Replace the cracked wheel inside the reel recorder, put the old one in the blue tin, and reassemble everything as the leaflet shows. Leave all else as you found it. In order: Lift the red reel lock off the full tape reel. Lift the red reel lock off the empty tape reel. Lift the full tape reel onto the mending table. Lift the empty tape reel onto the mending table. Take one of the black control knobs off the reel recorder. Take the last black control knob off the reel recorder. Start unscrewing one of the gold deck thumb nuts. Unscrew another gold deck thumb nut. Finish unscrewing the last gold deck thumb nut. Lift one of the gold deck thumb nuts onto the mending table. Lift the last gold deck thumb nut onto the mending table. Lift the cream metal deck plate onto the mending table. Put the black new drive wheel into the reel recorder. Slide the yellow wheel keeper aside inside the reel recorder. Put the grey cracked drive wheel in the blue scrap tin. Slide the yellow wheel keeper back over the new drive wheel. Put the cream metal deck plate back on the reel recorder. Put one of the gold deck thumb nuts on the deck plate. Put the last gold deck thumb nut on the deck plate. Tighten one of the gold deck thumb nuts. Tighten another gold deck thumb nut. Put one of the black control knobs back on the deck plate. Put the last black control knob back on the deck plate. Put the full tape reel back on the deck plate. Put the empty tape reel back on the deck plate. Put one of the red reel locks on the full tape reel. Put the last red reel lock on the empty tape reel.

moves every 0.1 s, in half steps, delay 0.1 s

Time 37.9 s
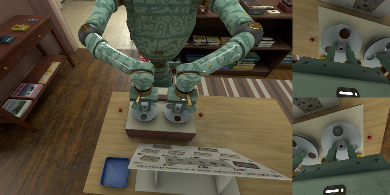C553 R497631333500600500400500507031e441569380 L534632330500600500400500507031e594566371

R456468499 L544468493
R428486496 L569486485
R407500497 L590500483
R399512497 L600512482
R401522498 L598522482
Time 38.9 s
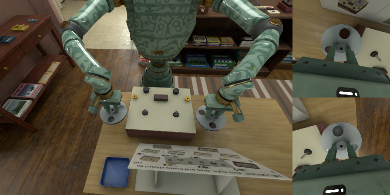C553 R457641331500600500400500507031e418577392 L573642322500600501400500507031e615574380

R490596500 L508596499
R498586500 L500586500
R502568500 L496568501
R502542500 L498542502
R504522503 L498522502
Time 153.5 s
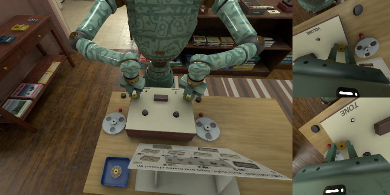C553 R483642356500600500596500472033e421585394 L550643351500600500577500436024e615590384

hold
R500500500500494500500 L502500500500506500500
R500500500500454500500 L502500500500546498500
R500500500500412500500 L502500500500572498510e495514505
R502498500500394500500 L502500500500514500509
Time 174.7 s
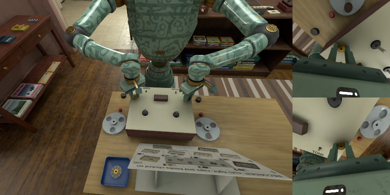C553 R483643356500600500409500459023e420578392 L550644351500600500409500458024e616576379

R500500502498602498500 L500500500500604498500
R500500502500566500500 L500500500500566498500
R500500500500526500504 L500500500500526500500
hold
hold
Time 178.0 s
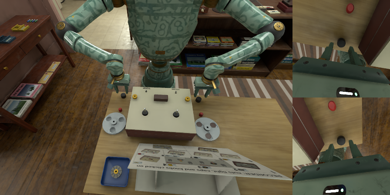C553 R461659377500600500400500507047e401582411 L575659369500600500400500507048e637582399

hold
hold
hold
R500514500 L500510500
R500528500 L500524500
R500534500 L500534502
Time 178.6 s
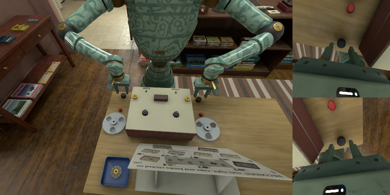C553 R461661377500600500400500507047e402583411 L575661368500600499400500507048e636583399

R500534502 L500536502
R500524502 L500526500
R500514502 L500516500
hold
hold
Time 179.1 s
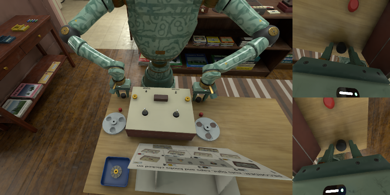C553 R461668377500600500400500507047e403586412 L575668369500600500400500507048e635586399

R500498500500500500469 L500498502502500500468
hold
L500500500
hold
hold
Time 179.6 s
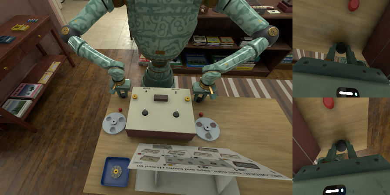C553 R461668377500600500400500507031e403586412 L575668369500600500400500507031e635586399

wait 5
R502480500 L500480502
R502456500 L500456502
R506430499 L494430501
R514412498 L484412499500500500500
R530408493 L468408497
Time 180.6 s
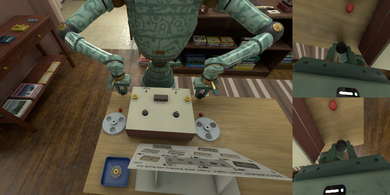C553 R463654376500600499400500507031e401580410 L573654368500600500400500507031e637580398

R547414487 L452414496
R564426482 L434428493
R579440479 L420442493
R587458476 L410458491
R591474475 L404472490
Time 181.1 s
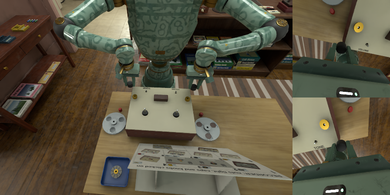C553 R481635371499600500400499507031e413572395 L555636366501600500400501507031e624573384

R589488476 L408488491
R579500479 L420500493
R551516486e544522481 L448514495
R521528493 L478528498
R504528499 L494528499
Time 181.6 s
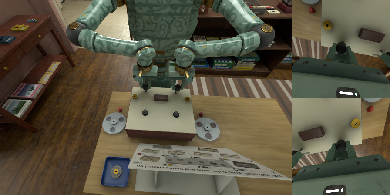C553 R497637366500600500400500507031e428574386 L537638364501600500400501507031e608575376

R502518500 L498518500
R500514502 L500514502
R500510502 L502510502
R498508502 L502506500
R500506500
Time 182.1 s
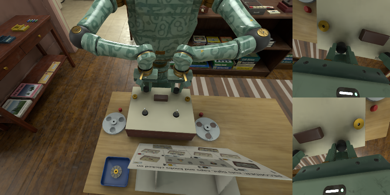C553 R498641366500600500400500507031e428577387 L537642364500600500400500507031e608578376

hold
hold
R500504502 L500504502
R500510500 L500510502
R500512500 L502514502
R500514500 L502516500
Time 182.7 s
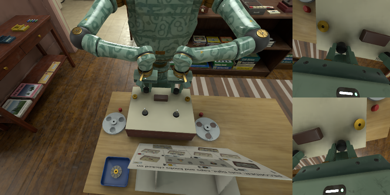C553 R498642366500600500400500507031e429577387 L537643364500600500400500507031e608578376

R500518500 L502518500
R500520500 L502520502
L502520502
R500518500 L502518502502500500500
R500508500 L502510502
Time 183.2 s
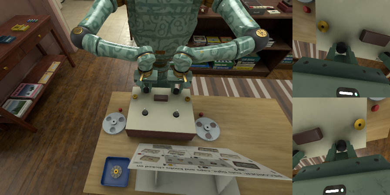C553 R498642366500600499400500507031e429578387 L537643364500600499400500507031e608579377

R500498500 L502500502e502506502
R500496500 L502498502
hold
hold
R500498502 L500498502500500500500
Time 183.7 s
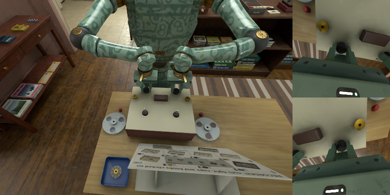C553 R498642366500600500400500507031e429577387 L537643364500600500400500507031e608579377

hold
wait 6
R500498502500500500517 L500498502500500500517
hold
hold
hold
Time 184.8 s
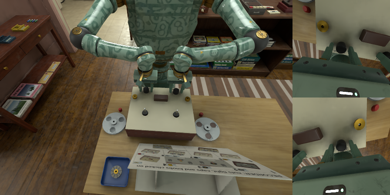C553 R498642367500600500400500507048e428577387 L537643364500600500400500507048e608579377

R500496500 L500496500
R500476500 L502478500
R496460497 L506460499
R484460487 L517460485
R466472472500500500503 L530472466500500500503
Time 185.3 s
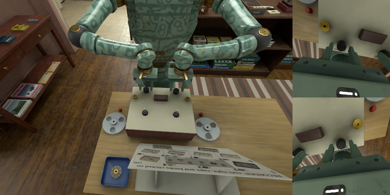C553 R497637366500600500400500507048e427573387 L538637364500600499400500507048e610575376

R443484452 L550486445
R427496441 L564496430
R419500436 L572500423
R420502434 L572502423500500500500
R419508436 L569508424
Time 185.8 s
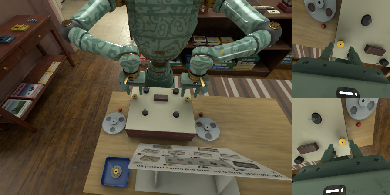C553 R479634351500600500400500507051e418571391 L554635346500600500400500507051e618573380

R421516436 L567516426
R423530439 L567530428
R428544443 L562544431
R443564452 L550566445
R457576465 L537576460
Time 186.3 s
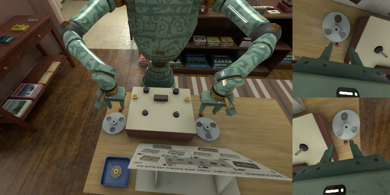C553 R459642334501600500400501507051e418577393 L571643327500600500400500507051e618578381

R477570480 L520570477
R491552492 L508552491498500500500
R498526500 L500528498
hold
hold
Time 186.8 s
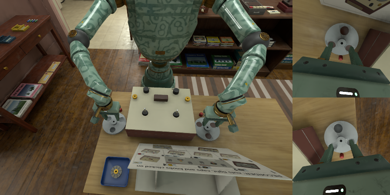C553 R454656331500600500400500507051e421583393 L576657322500600500400500507051e614584381

hold
R502500500
hold
R502508500 L500508502
R500522500 L500522502
R500534502 L500532500
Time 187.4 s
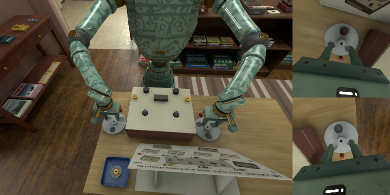C553 R454657330500600499400500507051e422584393 L575658322500600500400500507051e613585381

R500536500 L498534500
R500528500500500500500 L500528502
R500516502 L500518502
R502506502 L500508500
hold
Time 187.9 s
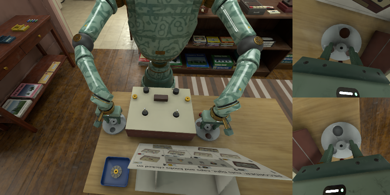C553 R454665331500600500400500507051e425587393 L575666322500600500400500507051e611588382

R500500500
R500500500500500500466 L502500502500500500466
hold
hold
hold
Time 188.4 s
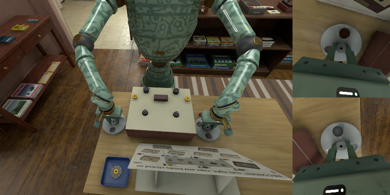C553 R454665330500600500400500507031e425587393 L575666322500600500400500507031e611588382

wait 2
R500478502 L500478500
R500454502 L500454500
R500426500 L500426502
R502408502 L498406502
R510400502 L491398503
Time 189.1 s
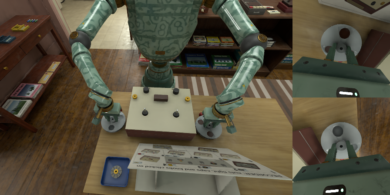C553 R454653330500600499400500507031e420581393 L575655322500600499400500507031e615582381

R520400501 L481400507
R542410503 L458408509
R562422504 L439420512
R580440505 L420440517
R592456505 L408456519
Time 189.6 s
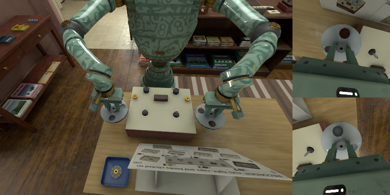C553 R465630331500600499400500507031e422570388 L565631324500600500400500507031e613571377

R599472504 L404470518
R599482504 L403480520
R596492506 L405492521
R586502506 L416502518
R556516505 L445516511
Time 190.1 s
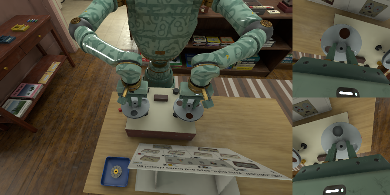C553 R491625332500600500400500507031e439567381 L539626329500600500400500507031e596569371

R524528502 L475526506
R506526501 L493526503
R502518500 L498516502
R500512502 L500512500
R500510502 L502510500
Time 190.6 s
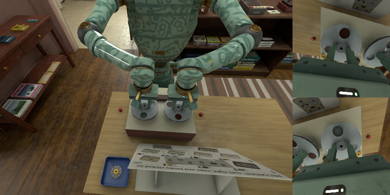C553 R497631333500600500400500507031e442571381 L533632330500600500400500507031e593572371

hold
hold
R500498502 L500498502
hold
R500502502 L500500502
R500516502 L500514502
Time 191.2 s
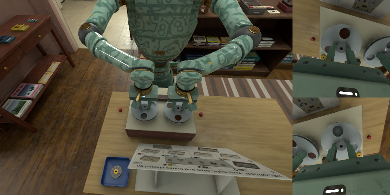C553 R497632333500600500400500507031e442571381 L534633330500600500400500507031e594573371

R500530502 L500530500
R500532500 L500532500
R500524500 L500524502
R502512502 L500512502
hold
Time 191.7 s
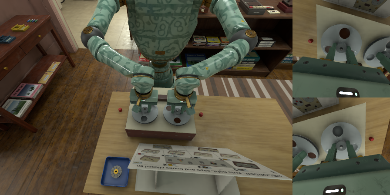C553 R497639333500600500400500507031e443575382 L533640330500600500400500507031e593577372

hold
hold
R500502500500500500519 L500502500500500500519
hold
L500500502
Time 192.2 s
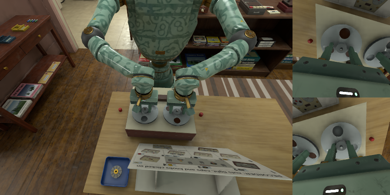C553 R497639333500600500400500507050e444575382 L534640330500600500400500507050e592577372

hold
R500486502 L502486500
R500464502 L502464500
R491454507 L510454504
R475458514 L525458510
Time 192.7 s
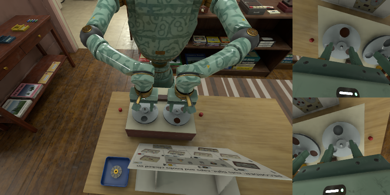C553 R496633333500600500400500507050e441572381 L534634330500600500400500507050e594573371

R453474525500500500488 L550474518500500500488
R427492537 L579492525
R409510546 L596510532
R405524549502500500500 L600524535
R411540548 L596538532
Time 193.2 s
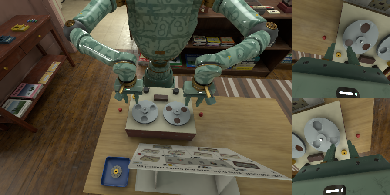C553 R476632343500600499400500507038e421571390 L555633337499600499400500507038e615573378

R420556543 L589556527
R434574534 L571574522
R449588524 L552588517
R469586517 L533586511
R484570510 L517570505
